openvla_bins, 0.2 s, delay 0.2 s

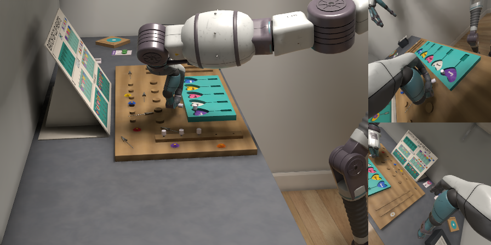R -12 -480 2155, 0 92 39, -88 19 -43, 119, tips 21 -14 152, 30 130 154, 6 130 155. L -28 -48 1746, 2 90 44, -21 43 -88, 0, tips 24 -48 133, 28 -65 135, 9 -54 83. Camera 696, 0 -92 -40

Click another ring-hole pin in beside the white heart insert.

128 128 128 128 128 128 255 128 128 128 128 128 128 128 128 128 141 133 116 129 74 104 0 128 128 128 128 128 128 128 127 128
